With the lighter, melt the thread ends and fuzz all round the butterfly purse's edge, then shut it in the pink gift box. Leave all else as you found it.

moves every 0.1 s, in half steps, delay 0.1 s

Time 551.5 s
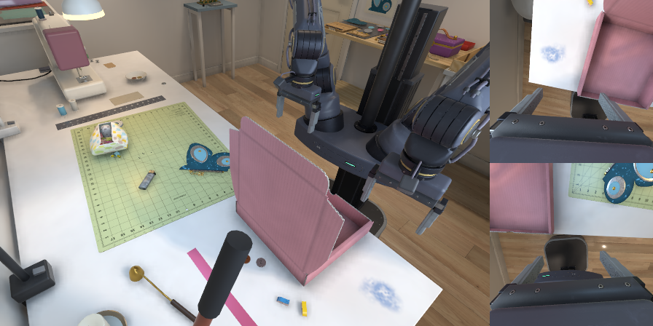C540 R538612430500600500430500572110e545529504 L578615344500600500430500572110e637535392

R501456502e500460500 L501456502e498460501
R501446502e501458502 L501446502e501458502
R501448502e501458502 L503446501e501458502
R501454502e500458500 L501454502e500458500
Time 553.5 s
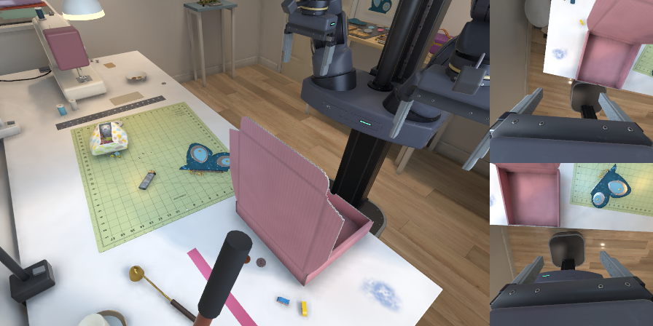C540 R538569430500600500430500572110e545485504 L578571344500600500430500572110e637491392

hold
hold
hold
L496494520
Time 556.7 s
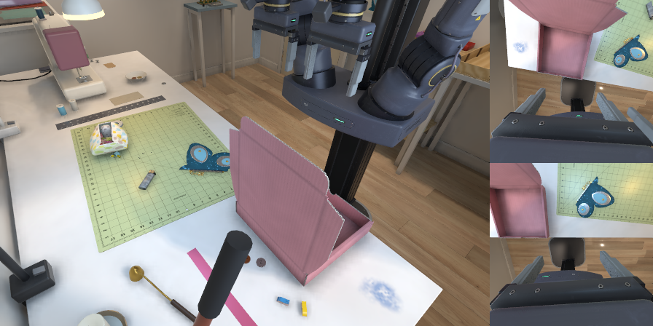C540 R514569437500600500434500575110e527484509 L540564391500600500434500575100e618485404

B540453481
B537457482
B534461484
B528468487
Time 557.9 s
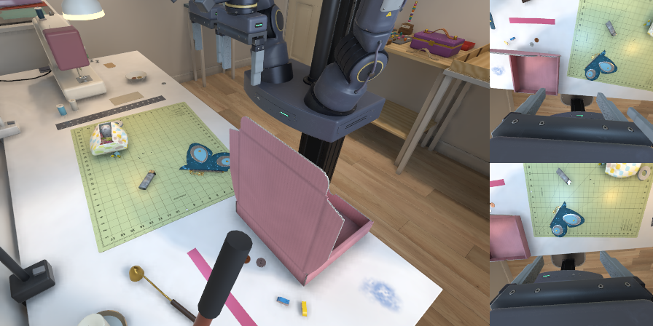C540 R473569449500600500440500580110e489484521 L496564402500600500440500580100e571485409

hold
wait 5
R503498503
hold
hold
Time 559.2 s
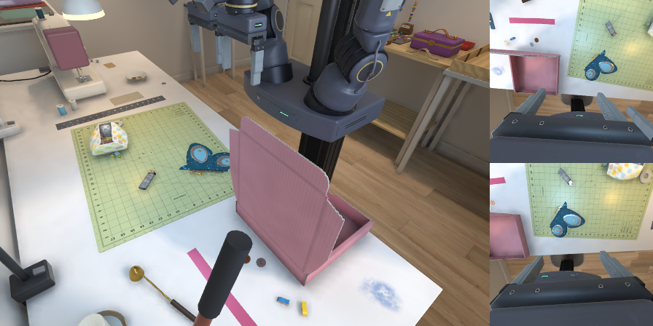C540 R473570449500600500438500578110e489485521 L496564402500600500440500580100e571485409

R463554468500452500500
R459560463500446500500
R458562461498442501496
R458562461498442501500
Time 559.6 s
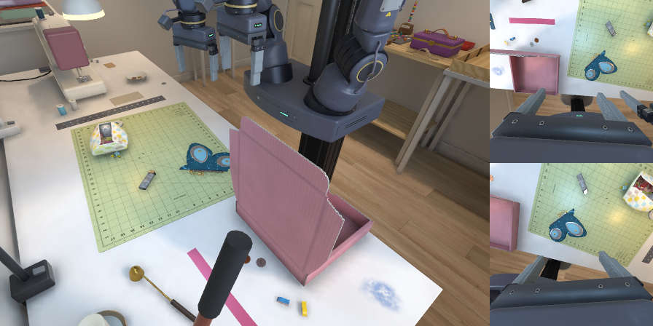C540 R464583441501600501413500549103e481488510 L496564402500600500440500580100e571485409

R456562461499442503500
R457562463499444503500
R459562463498444501497
R456562461498442501500
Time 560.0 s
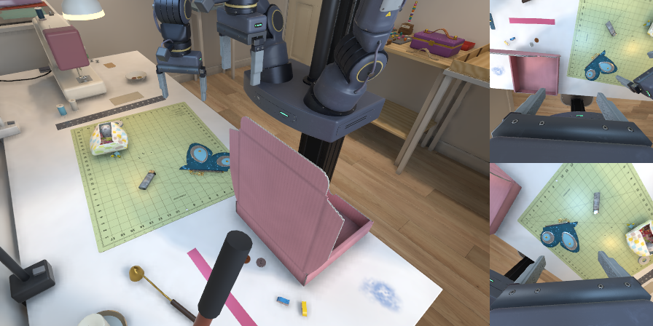C540 R454597432500600500400500507100e471496499 L496564402500600500440500580100e571485409

R458560461500442500500
R456562461500442500500
R458562461498444501500
R457562463499442503500
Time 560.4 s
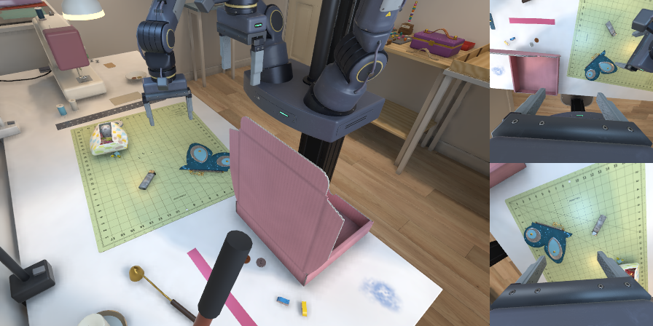C540 R444611423501600501407501463100e460509489 L496564402500600500440500580100e571485409

R457560463499442503500
R459560463498444501500
R458562461500444500500
R458562461500444500500
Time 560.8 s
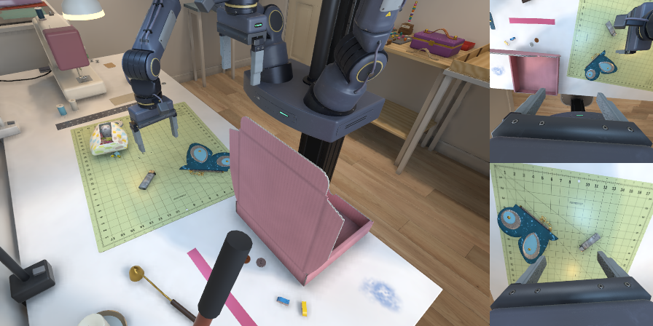C540 R435625415500600500431501427100e453525481 L496564402500600500440500580100e572485409

R460558464498446501500
R471542474498458501500
R480526483499472503500
R491512490
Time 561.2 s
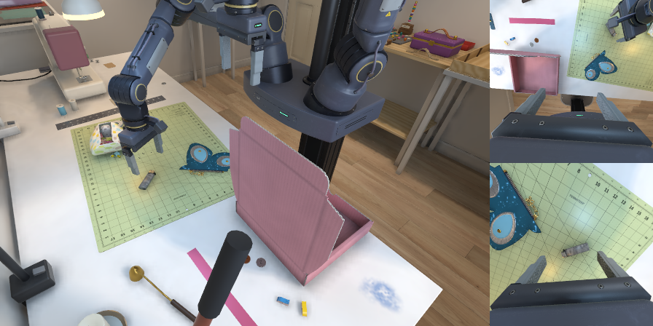C540 R427636408501600501461501408100e450541474 L496564402500600500440500580100e572485409

hold
R501498502500500500500
hold
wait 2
R502506499
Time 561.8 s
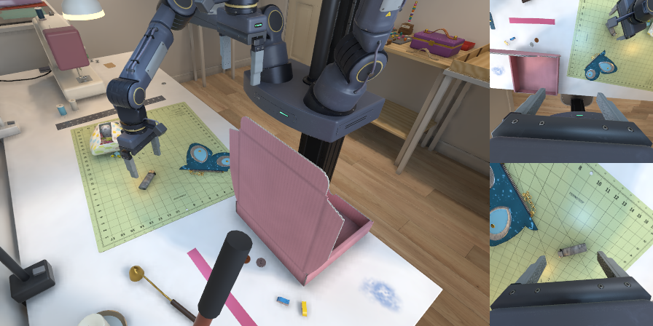C540 R426637407500600500464500407100e450544473 L496564402500600500440500580100e572485409

R502518499
R502536499498498501500
R502550499498498501497
R502554499
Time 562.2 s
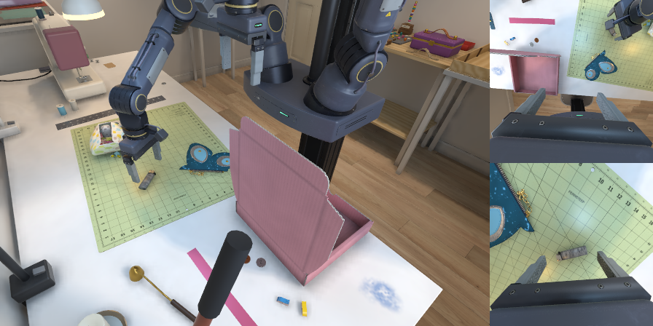C540 R426643406500600500465500406100e449546472 L496564402500600500440500580100e572485409

R501546497
R502534499
R503522501
R501514502500498500497
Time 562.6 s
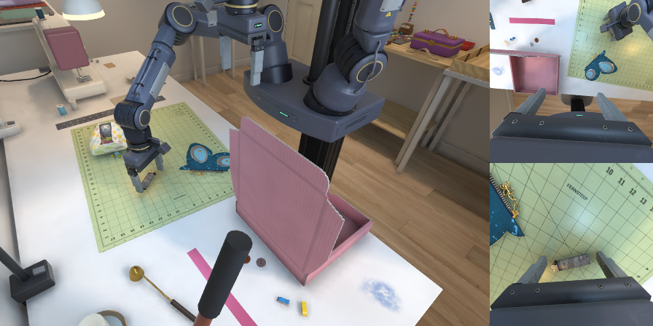C540 R426653406500600500465500406097e450554470 L496564402500600500440500580100e572485409

R501508502
hold
hold
R503498501501500502497
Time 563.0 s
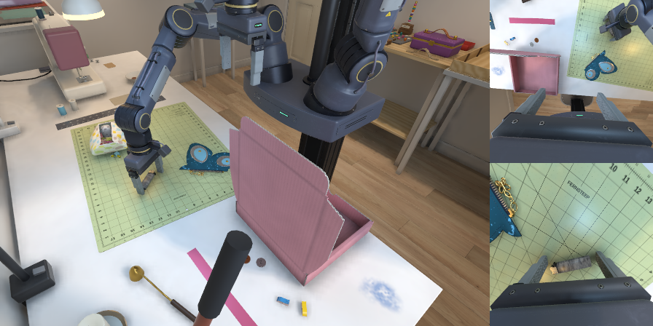C540 R426655406500600500466500406094e450556469 L496564402500600500440500580100e572485409

hold
R501498502500500500497
hold
R501500502498500501497
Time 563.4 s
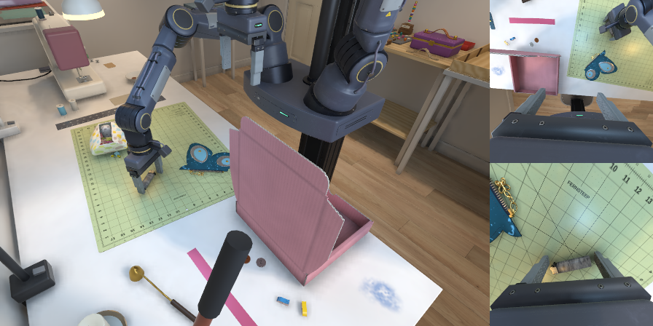C540 R426654406500600500466500406088e450555469 L496564402500600500440500580100e572485409

hold
R503498501500500500497
hold
R502498499500500500497
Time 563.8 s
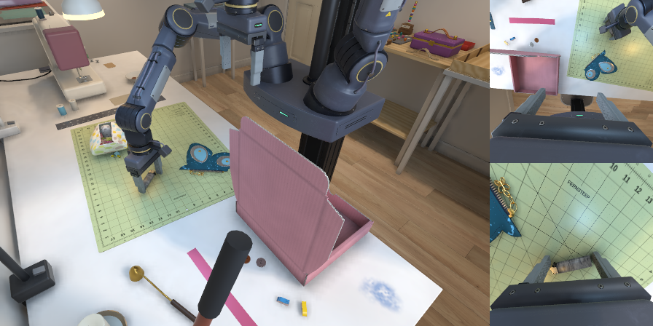C540 R426655406500600500466500406082e450555469 L496564402500600500440500580100e572485409

hold
R501498502500500500497
hold
R501498502500500500497
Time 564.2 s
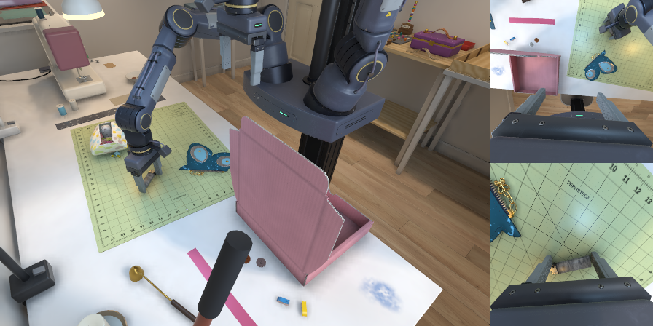C540 R426655406500600500466500406076e450556469 L496564402500600500440500580100e572485409

hold
R503498501500500500497
hold
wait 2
R501488502
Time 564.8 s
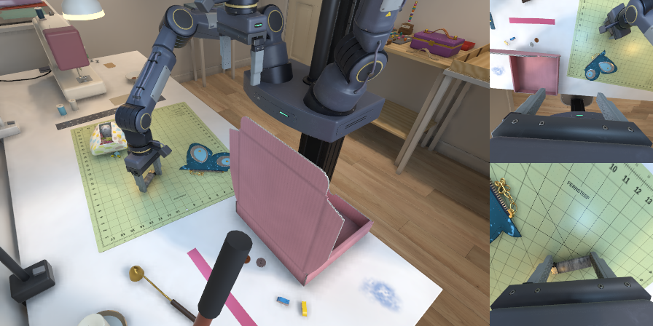C540 R426655406500600500466500406073e450556469 L496564402500600500440500580100e572485409

R501476502
R501460502500502500500
R504448505499506498500
R504442511497516497500e489462526
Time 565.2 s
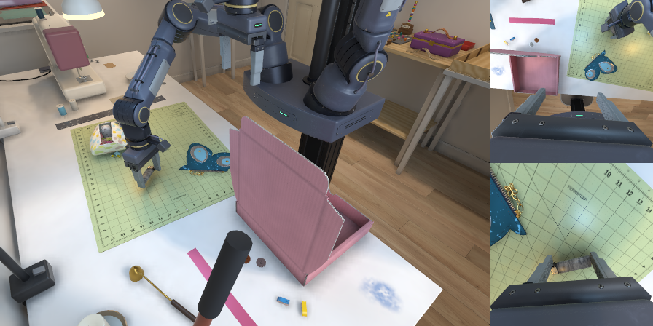C540 R426648406500600500464500407073e450552470 L496564402500600500440500580100e572485409

R506442519494528494500
R508446525492540488500
R510454532491548484500
R512468538490552482500
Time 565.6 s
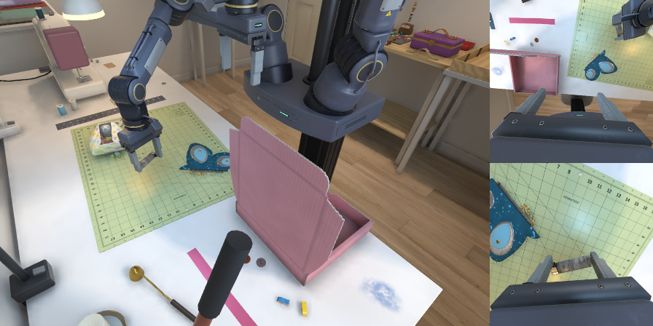C540 R427638409505600495447499415073e447542478 L496564402500600500440500580100e572485409

R513478542491552478500
R515486541490550476500
R513492542490550474500
R514494544492548473500
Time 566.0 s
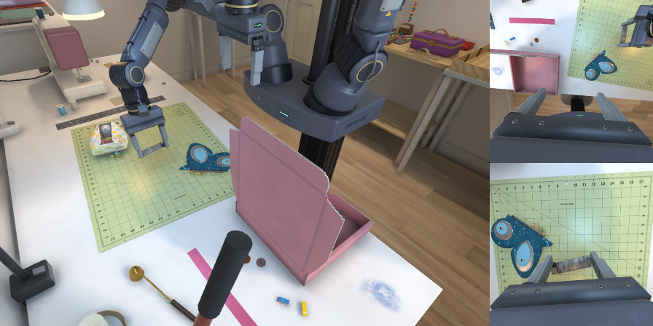C540 R430632419518597482416505446073e443535491 L496564402500600500440500580100e572485409

R514492544491546471500
R516492543492546469500
R514492546493544464500 L499500504500500500495
R516490545494540462500 L492506515
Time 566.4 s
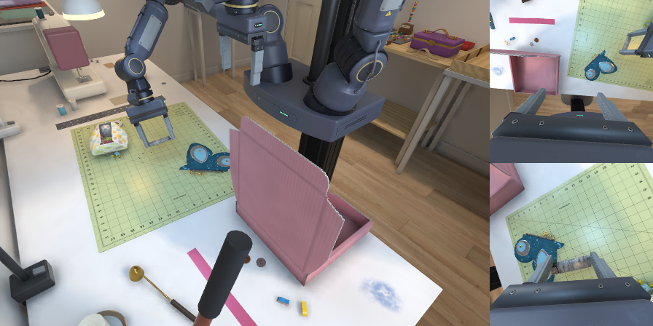C540 R433631428530590468405524478073e440533506 L496564402500600500440500580100e572485409

R514488546494538462500 L481514533500500500482
R516488545494540460500 L465524557
R514488546493538458500 L451532578500500500487
R515488548493534456500 L445536586
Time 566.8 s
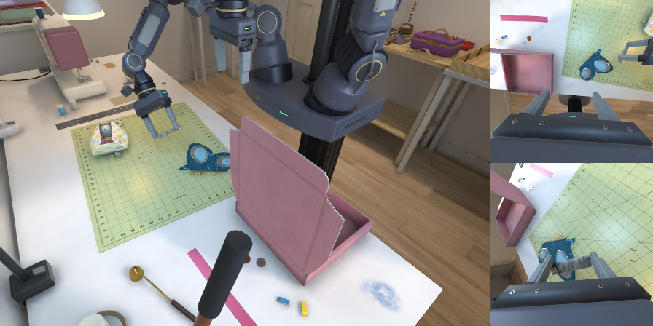C540 R436629438543577452414551505073e438536522 L490568411500600500440500580075e566485410

R516488550494532454500 L446538588500500500487
R517486553496530453500 L446538590
R517486553493526452500 L446536588501500502487
R515486556493524450500 L446538588
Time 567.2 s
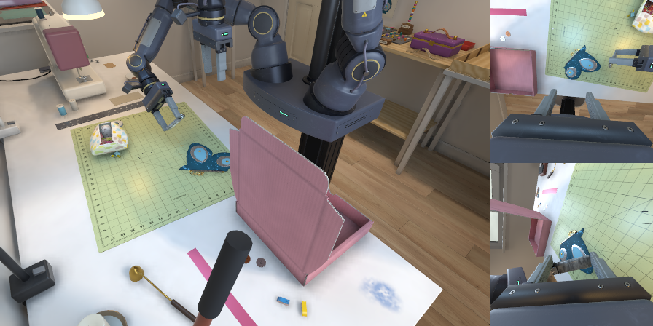C540 R439626450553557437440578520073e438542537 L477577431501600500440501580050e550488414

R515486556493520450500 L445538586501500502487
R516484558490518449500 L445536586
R517484560488514447500 L447536586501500502487
R517484560488512447500 L447538586
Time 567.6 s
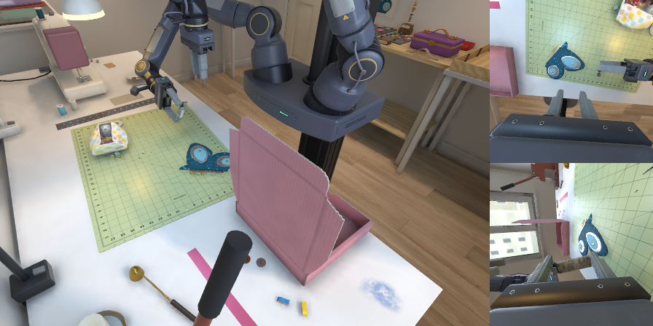C540 R442623462559530425478595521073e440551551 L464585450500600500440500580024e533493423

R513484557486510450500 L446538588500500500489
R511488543488506462500 L445536586
R509492529492504475500 L450534581501500502495
R506494513 L463528562
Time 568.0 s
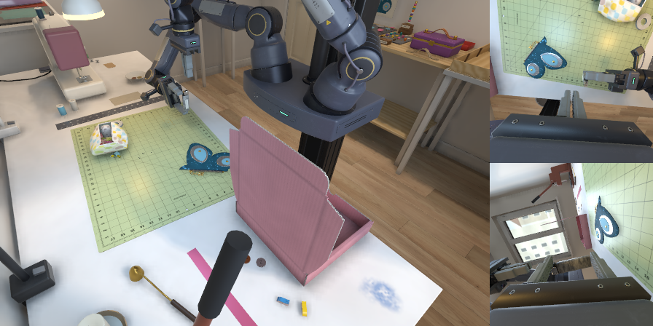C540 R445621473560503420512599512073e444560560 L452594470501600499440501580000e519503436

R503496503499500496500 L475518541
L489506518
hold
hold
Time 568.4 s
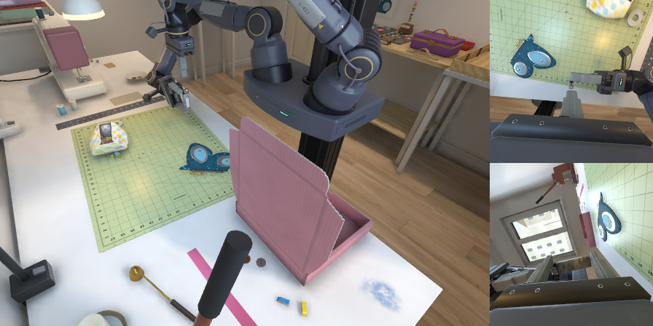C540 R445620474559499420515598511073e444562561 L447597478500600500440501580000e512510444

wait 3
L504498499
R503498497
hold
hold
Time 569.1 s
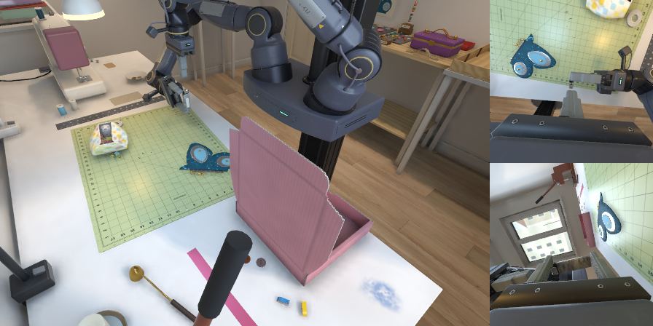C540 R445620474559500420515598511073e444562561 L447597477500600500440500580000e513510444

hold
R503498501500500500490 L503508497503502497500
R503498501500500500490 L501520497506502494500
R502500499500500500490 L501534497508500491500
L503542497507500489500
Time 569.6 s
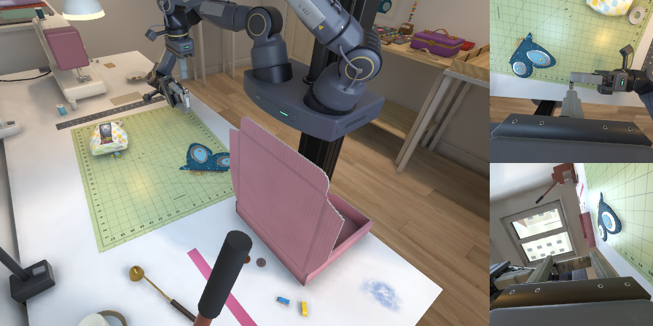C540 R445620474559499420515598511073e444562561 L447599477502600502441500581000e511512443

R504498499501500502490 L504538499
R504498499501500502490e504502507 L504526501
R503498501500500500490 L504520501
R503498501 L504514501
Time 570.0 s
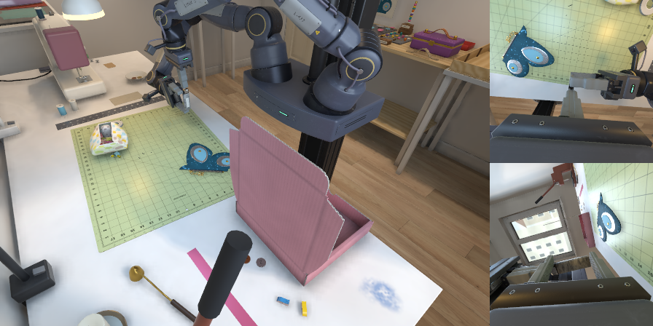C540 R445620474559500420515598511069e444562562 L447607477507600505441500581000e507517442

L504508499
L504508499
hold
hold
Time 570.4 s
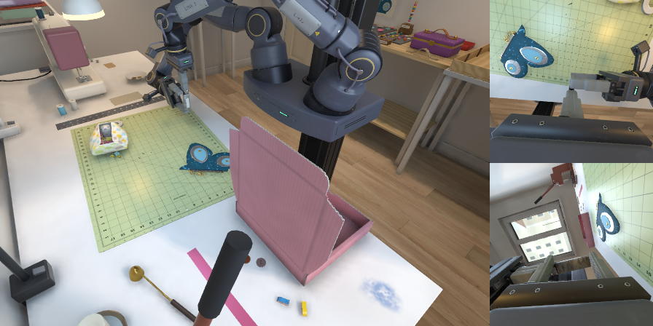C540 R445621474559501420514598511069e445563562 L447609477507600505441500581000e507518442

hold
L460510466
L421510437
L439484439
L477450459
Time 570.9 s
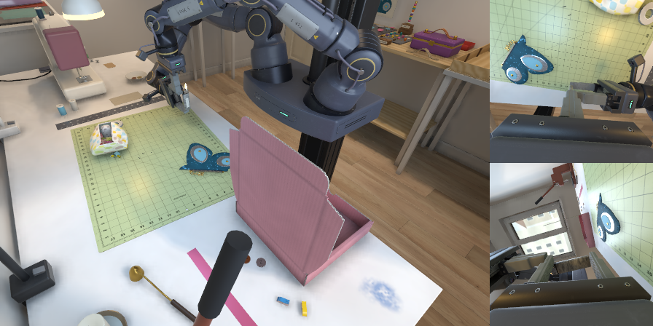C540 R445620474559500419515598511069e445563562 L439610471508600505441500581000e503524441

L504444480
L512462486
L510482493
hold
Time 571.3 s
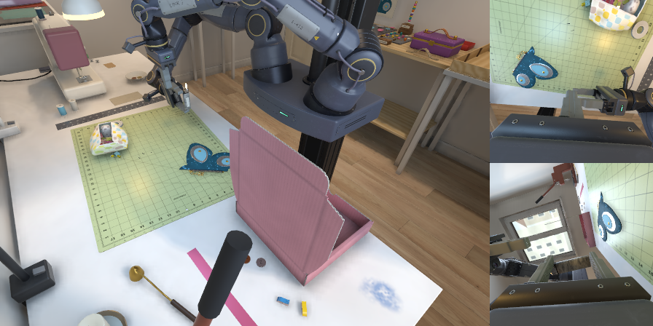C540 R445620474560500420515598511069e445563562 L436601465507600505441500581000e505522438

hold
L504498499
L505500496
L511504488501504502500
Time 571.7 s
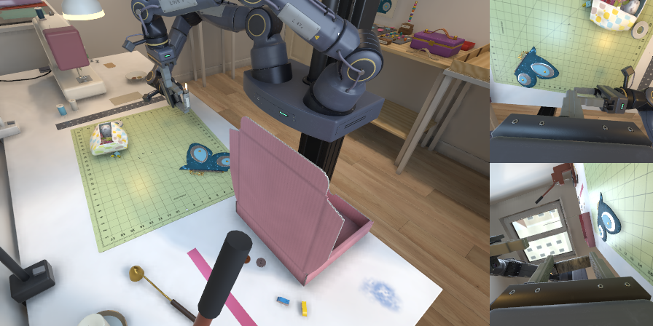C540 R445620474559500420515598511069e445563562 L437600464507600505441500581000e505521438

L522510476501510502510
L535520458503518503509e517478453
L548530439503524503513e524474436
L556534430502528506500e528474435
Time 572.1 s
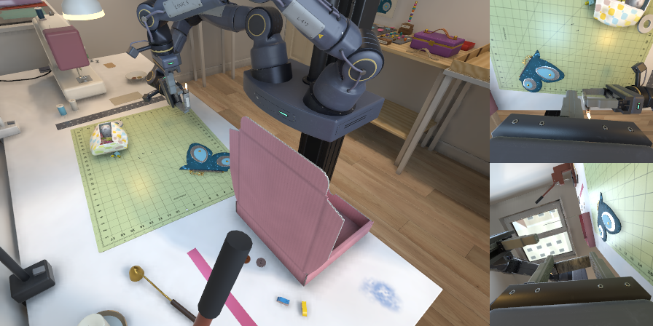C540 R445620474559500420515598511069e445563562 L442604457506600506449498586000e507518432

L556536430502528506518
L554538433504528505500
L554544433504528505512
L551550436502528506500
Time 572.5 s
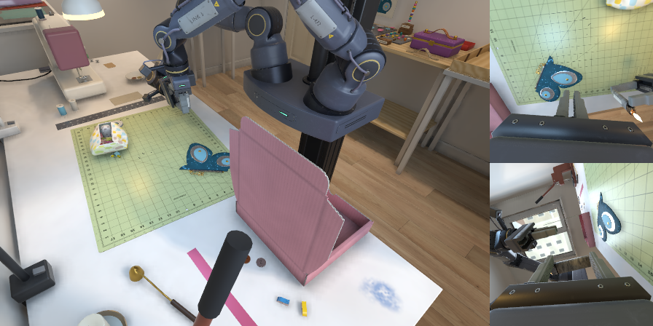C540 R445620474559500420515598511069e445563562 L453613442503600507469494595008e514512417

L550556438501526504500
L543562445503524503500
L540568448503524503500
L539570452503524503500
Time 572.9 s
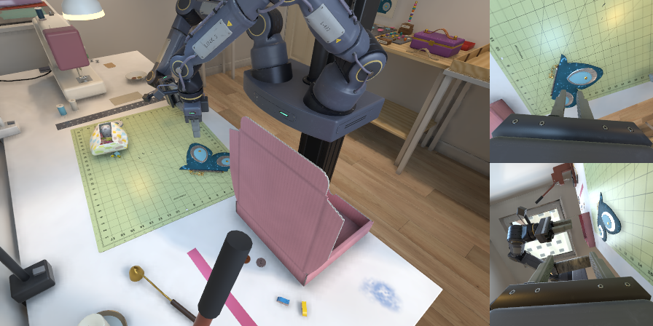C540 R445620474559500420515598511069e445563562 L463626429501600509489491599020e518514406

L537566457503522503500
L528552468503516503500
L519532479501510502500
L511514488
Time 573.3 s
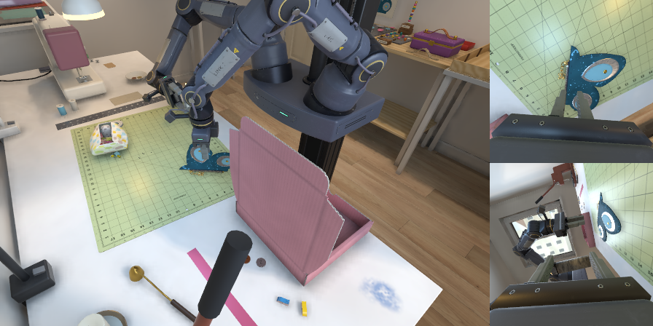C540 R445620474559500420515598511069e445563562 L470639421501599511503489599020e518521397

L505502496500502500500
hold
hold
L501508502
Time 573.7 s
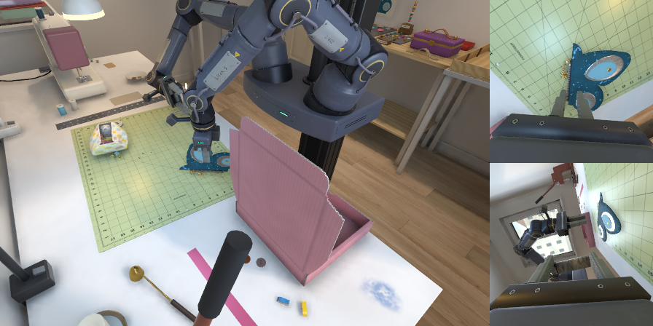C540 R445620474559500420515598511069e445563562 L470640420501599511505489599020e518522396

L502518499500500500496
L501534497
L501546497500500500495
L504546499
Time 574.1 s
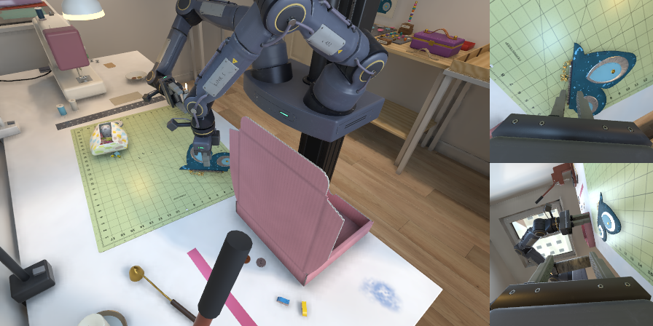C540 R445620474559500420515598511069e445563562 L470646420501599511505489599020e516525396

L502536499
L502528499
L502518499
L504510499501500502497
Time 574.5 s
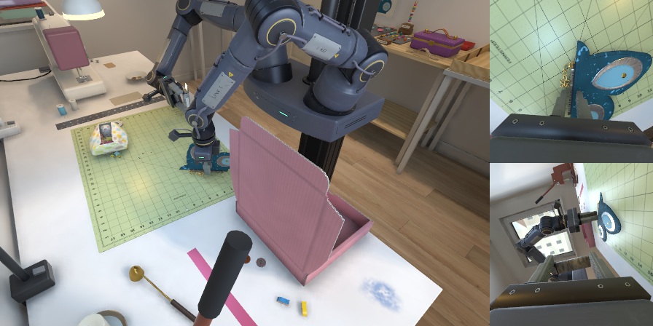C540 R445620474559500420515598511069e445563562 L470654419501599511505489599015e512531396

L504506499
hold
hold
L504504499497500499485
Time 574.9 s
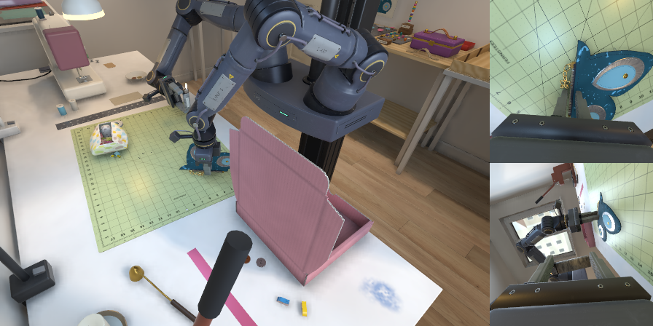C540 R445620474559500420515598511069e445563562 L470655419500599511505489599015e512532396

hold
L503504501500500500500
hold
hold
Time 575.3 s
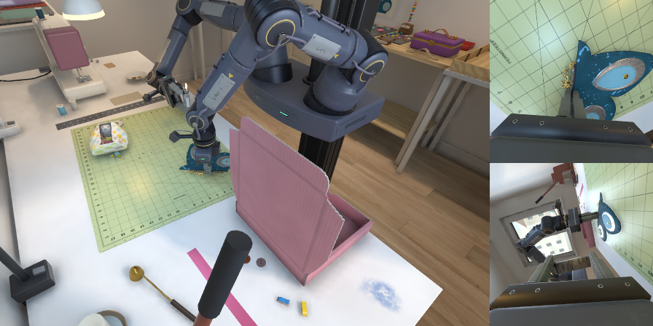C540 R445620474559500420515598511069e445563562 L470654419501599510505490599003e512532397

hold
L503496501
L503486501
L503470501
